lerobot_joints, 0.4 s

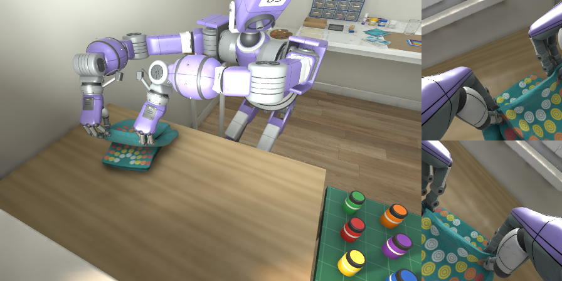R joints 125 47 -79 78 90 -70 0, 639 -223 890, -13 -3 -99, 85 52 -13, 2, tips 13 28 123, 20 44 123, 4 46 125, -13 47 122. L joints 140 7 -100 88 72 -78 107, 574 -100 890, -5 -24 -97, -94 -31 12, 2, tips 17 -34 125, 21 -51 126, 6 -51 125, -13 -47 122. Torso joints 278. Base. Camera 897 420 1404, -58 -45 -67, -61 79 -1
{"right_j1.pos": 124.7, "right_j2.pos": 47.3, "right_j3.pos": -78.9, "right_j4.pos": 78.1, "right_j5.pos": 89.7, "right_j6.pos": -70.5, "right_j7.pos": -0.3, "right_grip.pos": 2, "right_thumb_x.pos": 12.6, "right_thumb_y.pos": 27.8, "right_thumb_z.pos": 123.4, "right_index_x.pos": 20.5, "right_index_y.pos": 44.0, "right_index_z.pos": 123.3, "right_middle_x.pos": 3.7, "right_middle_y.pos": 46.4, "right_middle_z.pos": 125.1, "right_ring_x.pos": -12.7, "right_ring_y.pos": 46.7, "right_ring_z.pos": 121.5, "left_j1.pos": 139.7, "left_j2.pos": 7.4, "left_j3.pos": -99.6, "left_j4.pos": 88.3, "left_j5.pos": 72.4, "left_j6.pos": -77.5, "left_j7.pos": 107.4, "left_grip.pos": 2, "left_thumb_x.pos": 17.5, "left_thumb_y.pos": -34.1, "left_thumb_z.pos": 125.3, "left_index_x.pos": 21.3, "left_index_y.pos": -50.7, "left_index_z.pos": 125.8, "left_middle_x.pos": 5.8, "left_middle_y.pos": -51.4, "left_middle_z.pos": 125.3, "left_ring_x.pos": -12.8, "left_ring_y.pos": -47.2, "left_ring_z.pos": 121.5, "t1.pos": 277.9, "forward.pos": 0.0, "left.pos": 0.0, "turn_left.pos": 0.0}

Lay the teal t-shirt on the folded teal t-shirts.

{"right_j1.pos": 124.0, "right_j2.pos": 44.3, "right_j3.pos": -79.3, "right_j4.pos": 74.0, "right_j5.pos": 89.2, "right_j6.pos": -70.6, "right_j7.pos": -1.5, "right_grip.pos": 0, "right_thumb_x.pos": 18.5, "right_thumb_y.pos": 59.6, "right_thumb_z.pos": 111.3, "right_index_x.pos": 18.5, "right_index_y.pos": 28.5, "right_index_z.pos": 114.8, "right_middle_x.pos": 5.5, "right_middle_y.pos": 37.0, "right_middle_z.pos": 119.3, "right_ring_x.pos": -12.7, "right_ring_y.pos": 46.6, "right_ring_z.pos": 121.5, "left_j1.pos": 138.1, "left_j2.pos": 7.7, "left_j3.pos": -99.9, "left_j4.pos": 86.0, "left_j5.pos": 72.3, "left_j6.pos": -76.3, "left_j7.pos": 105.2, "left_grip.pos": 0, "left_thumb_x.pos": 19.3, "left_thumb_y.pos": -72.3, "left_thumb_z.pos": 107.1, "left_index_x.pos": 19.0, "left_index_y.pos": -28.7, "left_index_z.pos": 115.3, "left_middle_x.pos": 4.8, "left_middle_y.pos": -42.1, "left_middle_z.pos": 120.2, "left_ring_x.pos": -12.6, "left_ring_y.pos": -46.4, "left_ring_z.pos": 121.1, "t1.pos": 277.9, "forward.pos": 0.1, "left.pos": 0.2, "turn_left.pos": 0.0}
